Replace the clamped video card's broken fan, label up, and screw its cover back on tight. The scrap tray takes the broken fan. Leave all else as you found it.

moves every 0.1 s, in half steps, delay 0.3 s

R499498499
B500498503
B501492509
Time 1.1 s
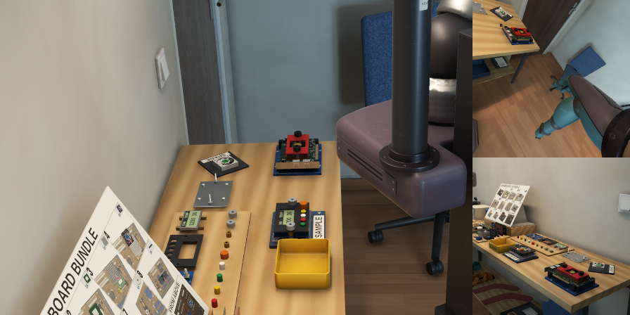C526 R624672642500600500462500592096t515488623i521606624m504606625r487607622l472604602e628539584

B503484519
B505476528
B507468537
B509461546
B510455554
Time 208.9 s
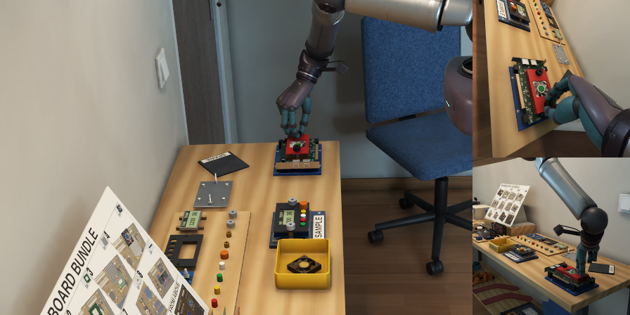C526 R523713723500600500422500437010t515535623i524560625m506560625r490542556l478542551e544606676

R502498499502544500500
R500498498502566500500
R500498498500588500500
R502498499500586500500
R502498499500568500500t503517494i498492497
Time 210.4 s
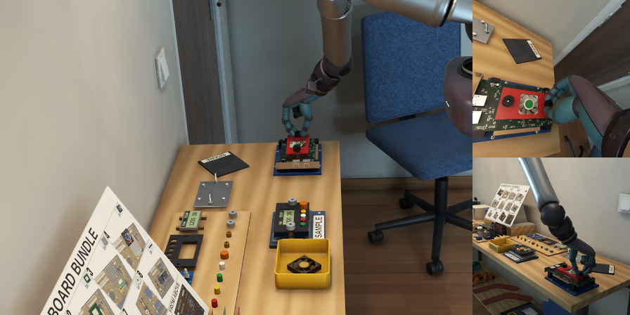C526 R523713723500600500417500556010t515534624i524560625m505560624r489543556l478542551e543592657

R502498500500552500500
R502498500500538498500t504517494i498491497m500493497
R502498500500528498500t504513496i498492498m500495498
R502498500500494500500t504514495i498492497
Rt504515495
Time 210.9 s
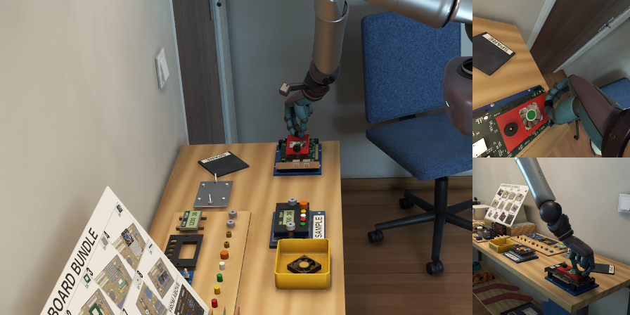C526 R523713722500600499455500589010t515535623i524560625m506560624r489543556l478542551e543590648

R504500501
Rm500494497
hold
R502498500500502500500t503513495m500495498
R502498500500514500500
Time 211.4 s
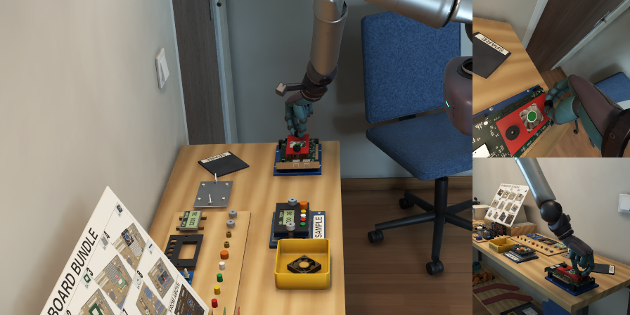C526 R523713722500600499457500590010t515535623i523560625m506560625r489543556l478542551e543590648

R501498502502526500500
R501498502502538500500
R501498502500544500500t504516494i498491497m500494497
R502498500500548500500t505519493i498490497m500493497
R502498500500548500500t505521492i498489496m500492496
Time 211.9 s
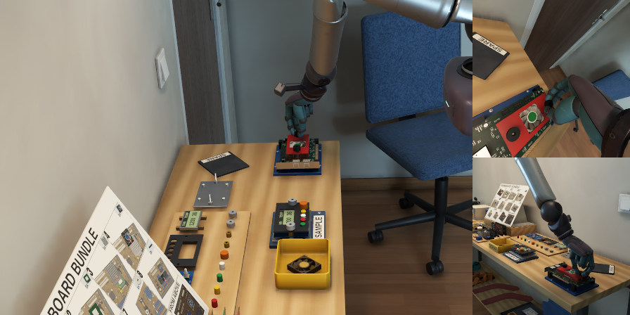C526 R522713722500600500462500593011t515535623i523560625m506560625r489543556l478542551e543590646

R502498500500548500500
R504498501500548500500
R504498501500548500500t507521492
R504498501500548500500
R504498501500548500500e495514503
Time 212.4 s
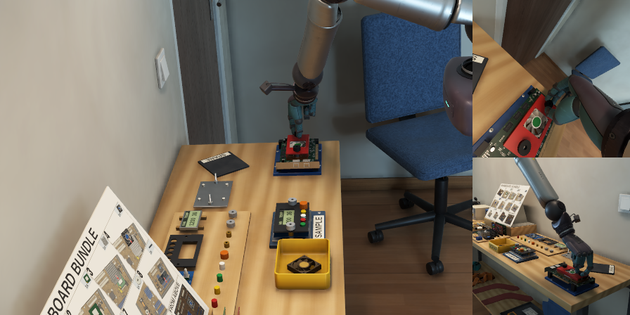C526 R522713722499600500494500600010t514535623i523559625m506560624r489543556l478542551e543592642

R504498501498550500500
R504498501498550500500
R502498500500488500500
hold
Rt509522491m500491496
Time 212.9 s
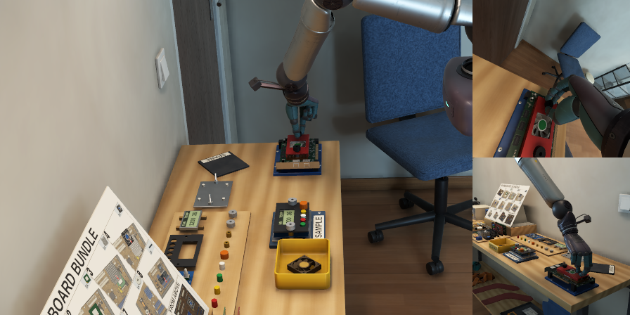C526 R522713722499600500528500596010t513535623i524559625m506560624r489543556l478542551e542595641

hold
hold
R501498502500510500500
R503498503500520500500
R503498503500528498500
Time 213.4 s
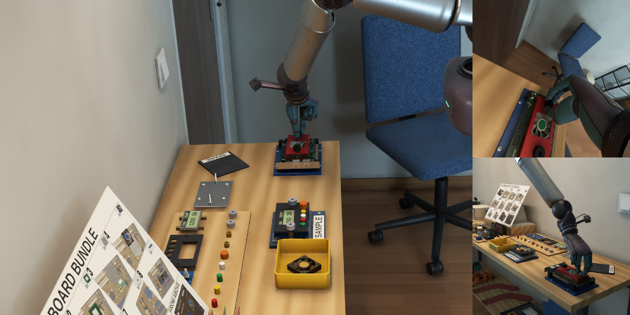C526 R522713722499600500524500597010t514535623i524560625m506560624r489543556l478542551e542595641

R503498503500530498500
R503498503500530500500
R504498501500530500500t509521491i498489495
R504498501500524500500
R502498500500492500500
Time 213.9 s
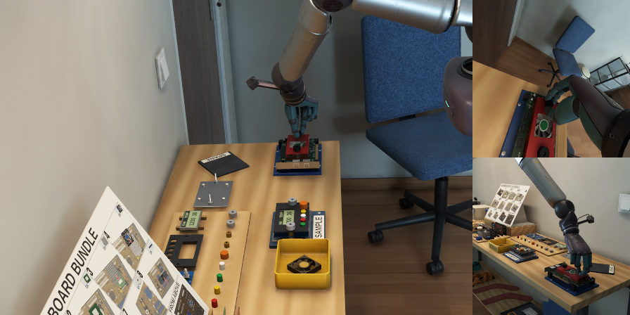C526 R522713722500600500536500593010t513535623i524559625m506561624r489543556l478542551e541596641

Rt511521491i497489496
R502498500
hold
hold
Rt505511496i498494498m500495498
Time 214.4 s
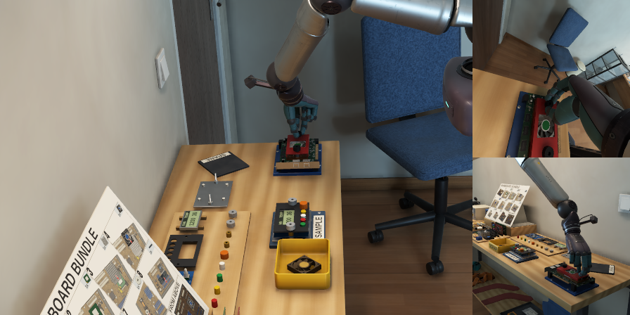C526 R522713722500600501542500591010t513535623i524559624m506561624r489543556l478542551e541597641

R502496500t499500500i501500500m500499500
Rt500498500i500502500m500502500
R502494500t501496500i500504500m500504500
R502488500498500500500t502494500i500506500m500506500r500499502l500499501
R502476500t502494501i500507500m500505500r501496504l501497503
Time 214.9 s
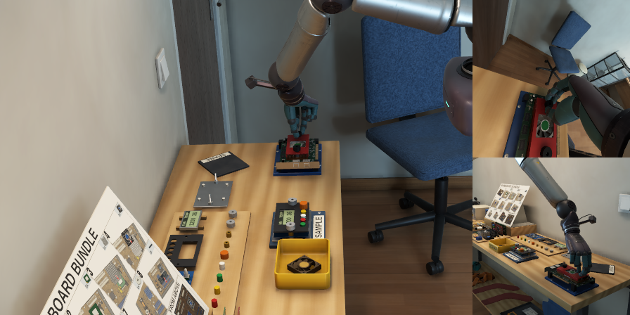C526 R522713722500600501540500592012t513534623i524560625m506562625r489543556l478542551e541597641

R504452501500496500500i500504500r500499505l501498505
R506428499500490500500t500492501i499507501m500506501r500499503
R515406499500470500500t500484501i500515501m500515501r500501505l500500502
R523394497500448500500t500494500i500506500m500506500l500500502
R538396497500416500500t500489500i500510500m500510500
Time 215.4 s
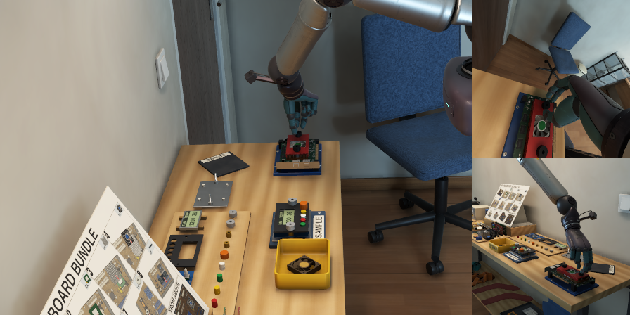C526 R522708723500600500539500592027t515526624i524568625m506568625r490541560l479539555e542594641

R550408496500390500500r500500502l501500502
R565432495500370500500i500506500m500506500
R576456494500362500500r500499501l500500502e600394613
R577478490500358502500r500499501e596422637
R571490486498358501500l500500501e585452640
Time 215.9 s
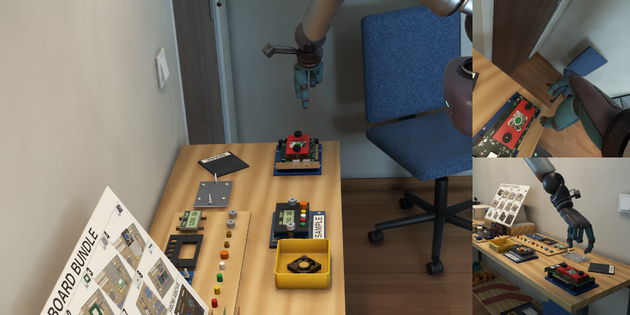C526 R528688722500600500488500599057t515511625i524583626m506583626r490541565l479539558e554572641

R563496486498366501500
R554498488498382501500
R544500490498410501500
R532502495496438499500
R517502498498466500500
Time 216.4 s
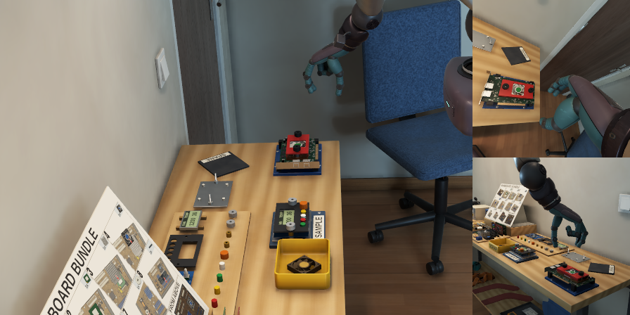C526 R542683721500600501410500544060t515509624i524584625m506584625r490540566l478539559e572556665

R508502500498484500500
R504500501
hold
hold
hold
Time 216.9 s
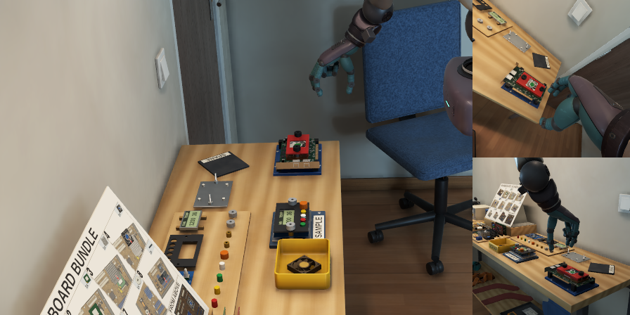C526 R547684720500600500400500509060t515509624i524584625m506584625r490540566l478539559e575557675

hold
hold
hold
hold
hold
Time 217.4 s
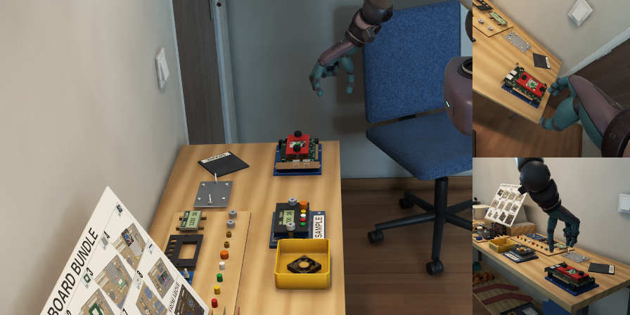C526 R547684720500600500400500509060t515509624i524584625m506584625r490540566l478539559e575557675

hold
hold
hold
hold
hold
